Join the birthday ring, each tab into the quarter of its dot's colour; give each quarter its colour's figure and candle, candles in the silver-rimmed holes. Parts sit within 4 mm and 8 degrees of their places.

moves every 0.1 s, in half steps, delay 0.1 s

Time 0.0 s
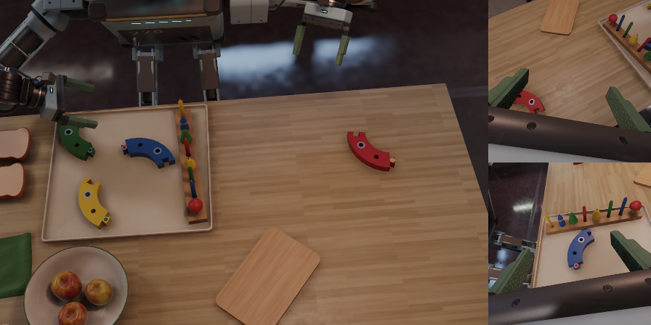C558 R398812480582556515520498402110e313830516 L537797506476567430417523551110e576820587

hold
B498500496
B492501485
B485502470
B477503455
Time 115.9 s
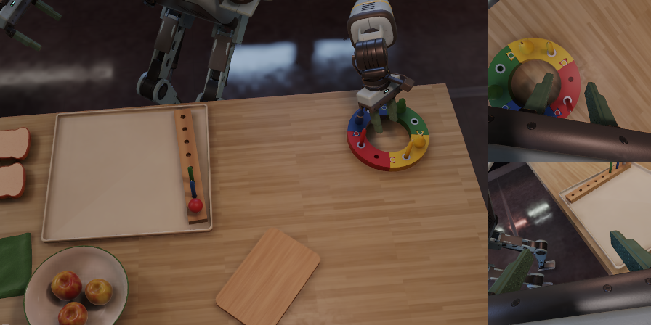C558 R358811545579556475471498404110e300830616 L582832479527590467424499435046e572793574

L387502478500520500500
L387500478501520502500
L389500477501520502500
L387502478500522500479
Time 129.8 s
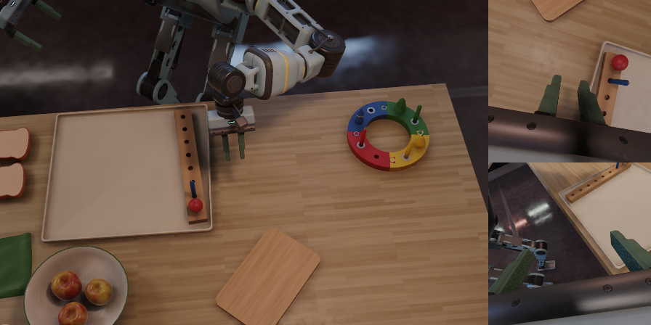C558 R358812545579556475471498404110e300830616 L484831454505591458401499487025e543806519

L399508462498522501500
L404512464498522501500
L427518472500516500500
L453522481500510500500
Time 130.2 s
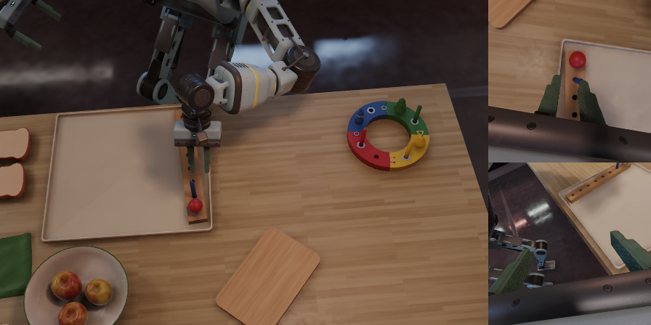C558 R358812545579556475471498404110e300830616 L463833446498591458400499503025e526809508

L477524492
L492524498498502501500
L500516500
hold
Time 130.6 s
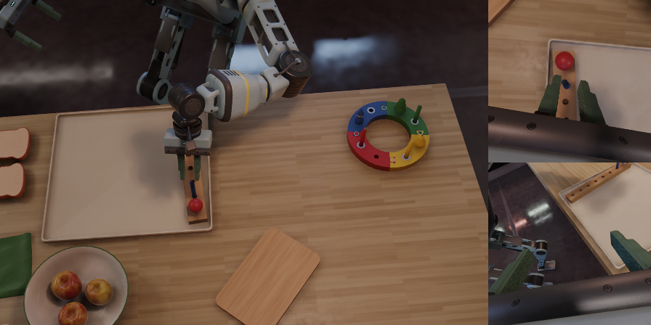C558 R358812545579556475471498404110e300830616 L458838444497590458400499506025e521811506

hold
hold
L500508500
L500520500
L503536501
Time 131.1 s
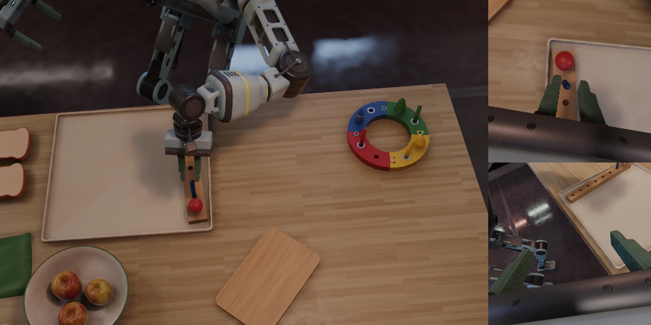C558 R358812545579555475471498404110e300830616 L458839444497590457400499506025e522812507

L503548501
L500556500
L500554500e505512504
L500540500
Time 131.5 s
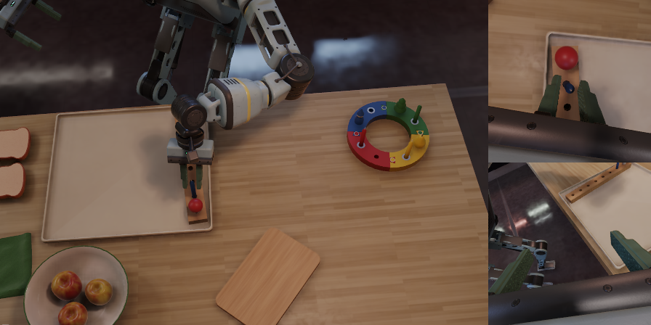C558 R358812545579555475471498404110e300830616 L458850444497590458400499506025e523815508

L500524500501500502500
hold
hold
L500500500
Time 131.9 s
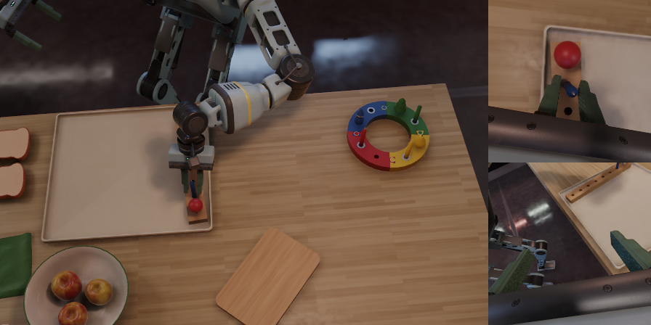C558 R358812545579555475471498404110e300830616 L458854444496591458400499506025e524817508

L500500500500500500483
hold
hold
L500500500500500500495
hold
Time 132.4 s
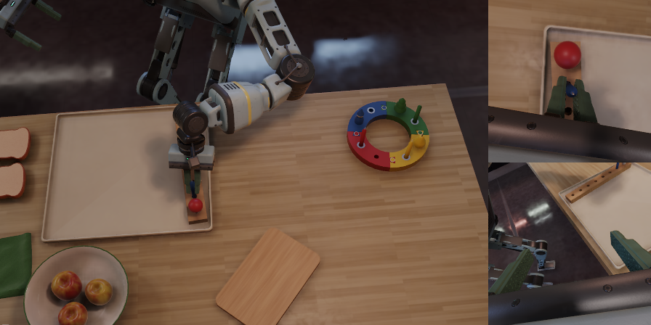C558 R358812545579555475471498404110e300830616 L458855444496591458400499506011e524817508

hold
L500492500
L500480500
L501464502
L504454503
L521450509500494500500
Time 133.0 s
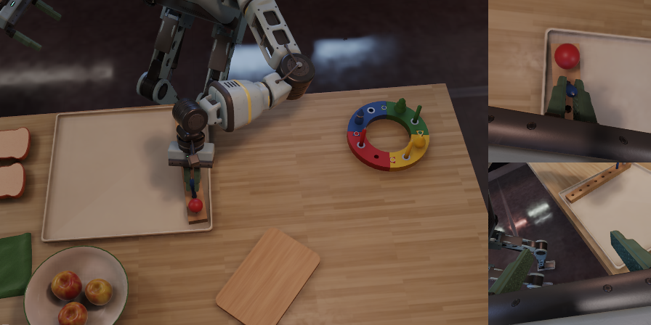C558 R358812545579555475471498404110e300830616 L458851444496591458400499506011e524815508

L546456525500488500500
L570462539500482500500
L588472547500476500500
L595480552502474499500
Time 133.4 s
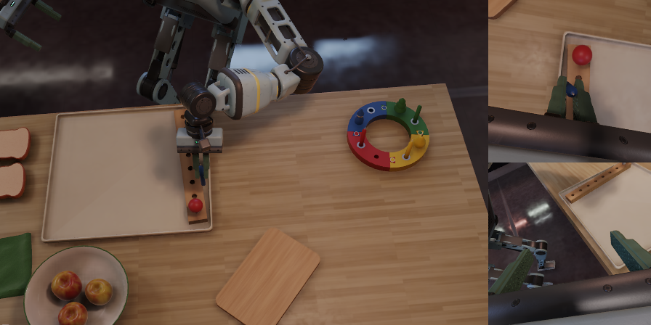C558 R358812545579555475471498404110e300830616 L467841449499590457400498498011e531812511

L596484554502474499500
L596488554502474499500
L599490555500474500500
L599490555500474500500
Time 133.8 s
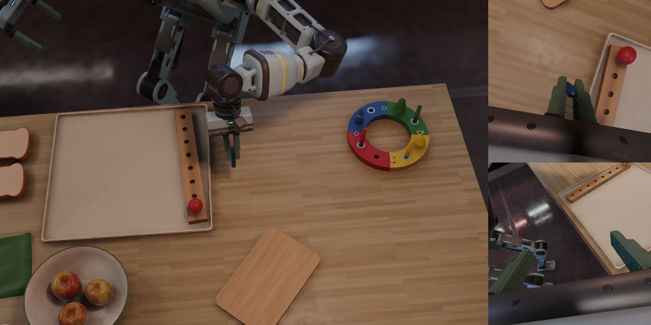C558 R358812545579555475471498404110e300830616 L488837460508590458402499479011e547807522

L599490555502474499500
L597492556502474499500
L596492554500474500500
L597492556500474500500e544458592
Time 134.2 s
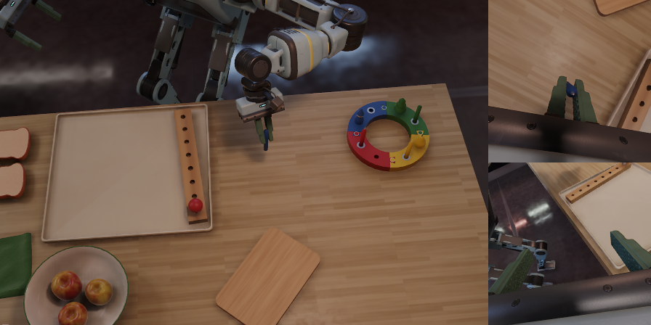C558 R358812545579555475471498404110e300830616 L509835472516590460408499461011e561800539

L599490555502474499500e540464597
L599490555500472500500e531468597
L598492558500472500500
L597492556502474499500
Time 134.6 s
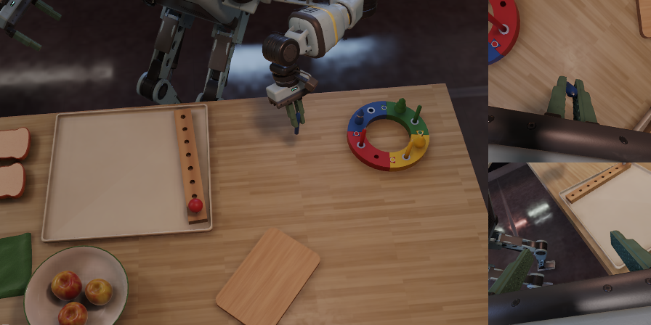C558 R358811545579555475471498404110e300830616 L530833484523590464418498443011e569791560

L597492556502474499500
L597492556500474500500
L597496556500474500500e499484590
L597500556500474500500e495494578
